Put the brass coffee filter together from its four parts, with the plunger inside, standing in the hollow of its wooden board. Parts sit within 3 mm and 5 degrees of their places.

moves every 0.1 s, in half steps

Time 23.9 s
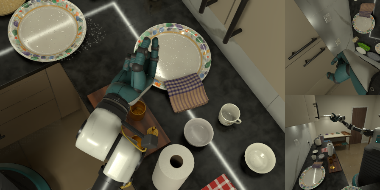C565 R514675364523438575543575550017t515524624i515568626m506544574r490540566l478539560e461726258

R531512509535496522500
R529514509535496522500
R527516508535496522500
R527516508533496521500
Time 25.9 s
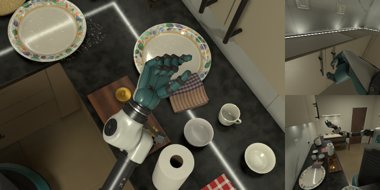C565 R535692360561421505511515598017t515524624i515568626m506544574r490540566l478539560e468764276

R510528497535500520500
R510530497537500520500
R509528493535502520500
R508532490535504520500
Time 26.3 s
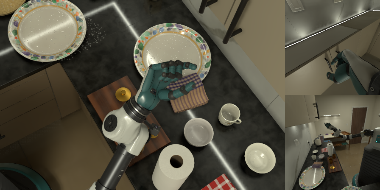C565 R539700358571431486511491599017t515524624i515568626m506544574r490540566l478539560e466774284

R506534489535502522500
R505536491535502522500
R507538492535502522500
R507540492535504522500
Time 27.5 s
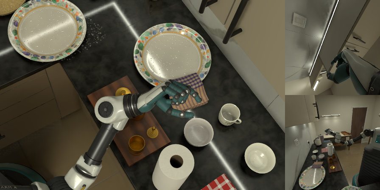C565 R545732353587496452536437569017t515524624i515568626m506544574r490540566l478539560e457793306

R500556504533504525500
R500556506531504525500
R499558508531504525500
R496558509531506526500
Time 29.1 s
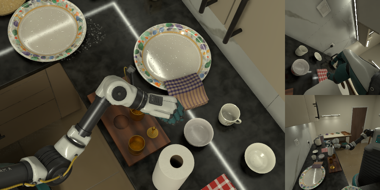C565 R541789366543587475589455498017t515524624i515568626m506544574r490540566l478539560e447796330

R480558520524516526500
R479558522524518528500
R477556521524518528500
R473554520520520527500
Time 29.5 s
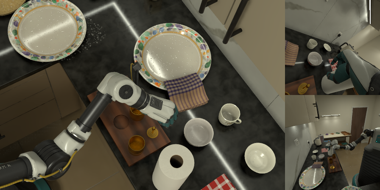C565 R537803371523597487595475481017t515524624i515568626m506544574r490540566l478539560e446794334

R472550517518520526500
R475540514515518523500
R479530509513514518500
R482522508508510514500
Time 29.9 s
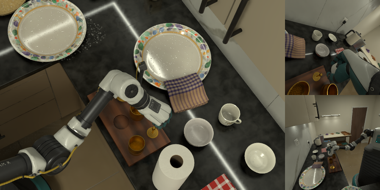C565 R532812375506600497594493467017t515524624i515568626m506544574r490540566l478539560e446793337

R485518507507508511500
R489510507504506508500
R493502502
hold
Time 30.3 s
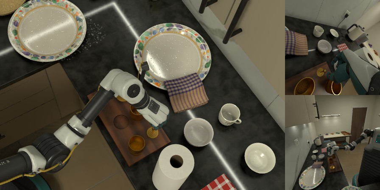C565 R529816376500600499593500463017t515524624i515568626m506544574r490540566l478539560e446792338

hold
hold
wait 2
R494492498
hold
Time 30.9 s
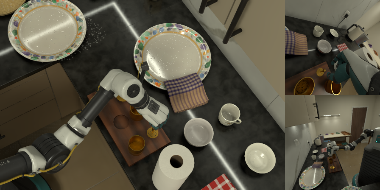C565 R529815376500600499593500463017t515524624i515568626m506544574r490540566l478539560e446792338

hold
hold
R499510497502500501500
R500524494
R502540490
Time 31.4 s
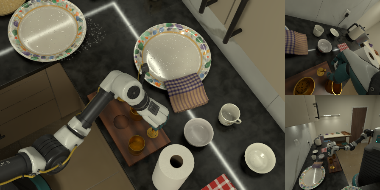C565 R529818376499600500593501463017t515524624i515568626m506544574r490540566l478539560e446793337

R502546490501500498500
R498542493
R497532497
R497524501
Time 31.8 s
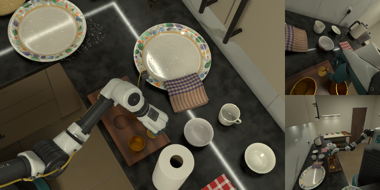C565 R530827374500600500593500463017t515524624i515568626m506544574r490540566l478539560e444796335

R496520500
R496516499
R496514499
R498508499
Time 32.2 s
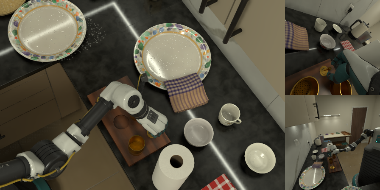C565 R530831374500600500593500463017t515524624i515568626m506544574r490540566l478539560e444797334

hold
hold
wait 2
Rt500504501i500495500
hold
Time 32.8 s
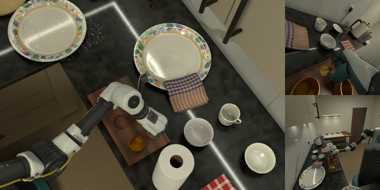C565 R530832375500600500593500463016t515525624i515568626m506544574r490540566l478539560e444797334

Rt500505500i500494500
Rt499506500i500494500
Rt499506500i500494500
Ri501494500
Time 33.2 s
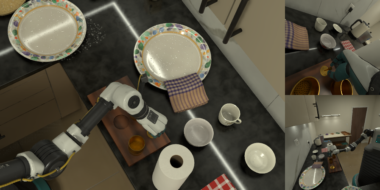C565 R530832375500600500593500463006t515531625i515560626m506544574r490540566l478539560e444797334

Rt500505500i501494500
Rt500506500i500498500
Rt501505498i501495498r500500499l501500499
Rt501509497i501491497m500500498r500500497l501501498
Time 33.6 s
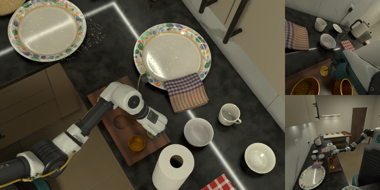C565 R530832375500600500593500463002t515534625i516558626m506544574r490540566l478539560e444797334

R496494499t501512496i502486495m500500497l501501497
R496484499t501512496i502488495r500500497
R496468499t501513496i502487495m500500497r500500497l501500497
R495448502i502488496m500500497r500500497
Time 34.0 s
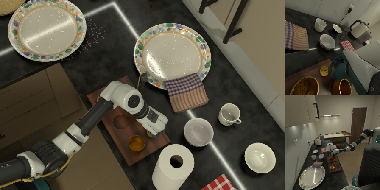C565 R530829374500600500593500463001t515534625i516557625m506544571r490540563l479540557e444796334

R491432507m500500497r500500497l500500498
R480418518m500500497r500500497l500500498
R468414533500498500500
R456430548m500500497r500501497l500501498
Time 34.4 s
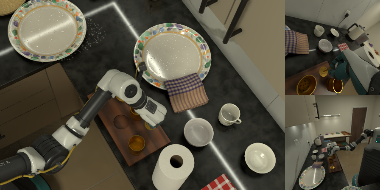C565 R527815378500600500593500463000t515540623i517551624m506544568r490540559l479540554e444793339

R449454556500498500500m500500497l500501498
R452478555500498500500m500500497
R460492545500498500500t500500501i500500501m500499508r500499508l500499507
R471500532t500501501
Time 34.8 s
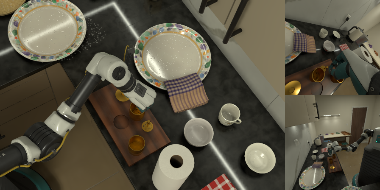C565 R518809389500600500593500464000t515540623i517551624m506544566r490541558l479540553e439791347

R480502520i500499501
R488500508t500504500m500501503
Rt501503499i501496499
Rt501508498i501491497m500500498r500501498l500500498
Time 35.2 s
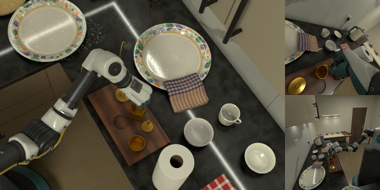C565 R515810392500600500593500465000t515540624i517552626m506544574r490540566l478539560e437791349

Rt501506498i501493498m500500497r500500497l501500497
Ri501495498r500500498l501500498
R499494497500498500500t501503499i501498499
R503492493500494500500t500494500i499507501m500500501r500500501l500500501
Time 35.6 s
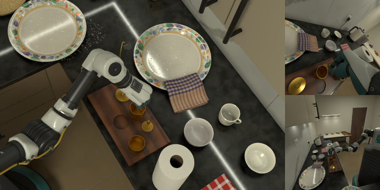C565 R516809392500600500594500466000t515539625i517550625m506543571r491540563l479539557e437791349

R508494486500488500500t501487500i498519502m500500503r500500502l500500502
R514504480500482500500t500486499i498519501
R518510475500474500500t500489500i498517500r499500502
R519516471500470500500i499506499l500500501
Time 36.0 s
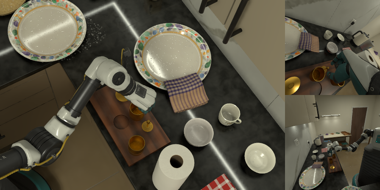C565 R519811388500600500598500480016t515525624i515569626m506543574r490540565l479539559e440794344

R519516473501470498500
R518516475501470498500i500500499
R517512478500474500500
R514510480500478500500
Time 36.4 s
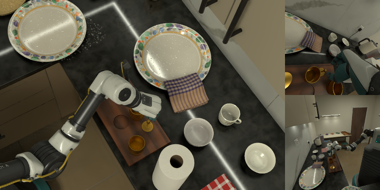C565 R524815383500600500600500500017t515524625i515569625m506543574r490540566l479539560e443798334

R511506483500484500500
R508504486500490500500t500501500
R504498491
R500498496500498500500
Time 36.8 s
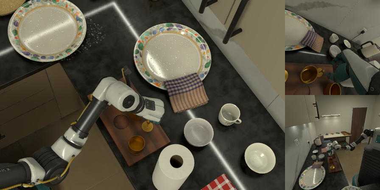C565 R525816380500600500600500506017t515525625i515570625m506543574r490540566l479539560e445798329

hold
hold
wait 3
R496508500
R497524501
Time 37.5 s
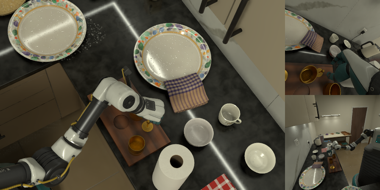C565 R525817380500600500600500507017t515525625i515570625m506543574r490540566l479539560e445799329

R497540501
R498544499501500498500
R496540500
R496532500
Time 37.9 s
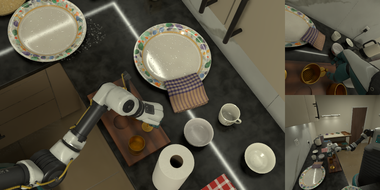C565 R526826380500600500600500507017t515525625i515570625m506543574r490540566l479539560e443801328

R496522500
R498518499
R498516499
R498514499
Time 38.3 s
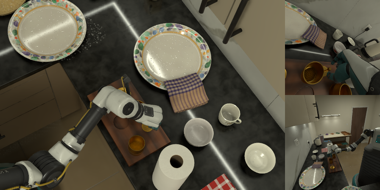C565 R526831381500600500600500507017t515525625i515570625m506543574r490540566l479539560e441802327

R496506499
hold
hold
Rt500506500i500495500
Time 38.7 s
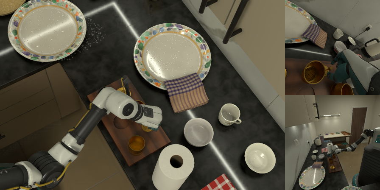C565 R525833381500600500600500507016t515525625i515570625m506543574r490540566l479539560e441803327

R498496499
hold
Rt500505500i500495500
Rt500505500i500495500
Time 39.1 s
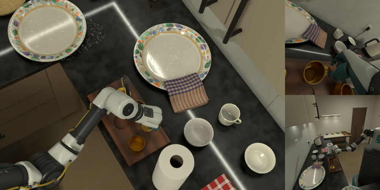C565 R526833381500600500600500507007t515532625i515564626m506543574r490540566l479539560e441803327

Ri500495500
Rt500505500i501495500
Rt500505500i501495500
Rt500502499i500497499
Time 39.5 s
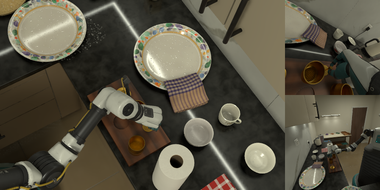C565 R526833381500600500600500507001t515535625i516560626m506543574r490540566l479539560e441803327

Rt501506498i501494498m500500499r500500499l500500499
Rt501510496i502490496m500500497r500500497l500500497
Rt501512496i502489496l501500497
R496494499t501512496i502488496m500500497r500500497
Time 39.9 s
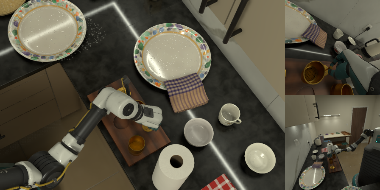C565 R526833381500600500600500507000t515536624i516559625m506544572r490540563l479539557e441803327

R496482499m500500497r500500497l501501498
R496464499500502500500m500500497l501500498
R498440499500508500500m500500497r500500497l500500498
R496424500500514500500m500500497r500501497l500500498
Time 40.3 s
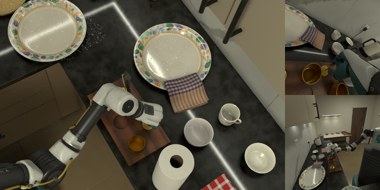C565 R526825380500600500600500503000t515536624i516559625m507544568r490540560l479540555e442801328

R494404504500520500500
R488398508500524500500m500500497r500501497l500501498
R476414523500526500500
R463446537500526500500t502512496m500500497r500501498l500501498
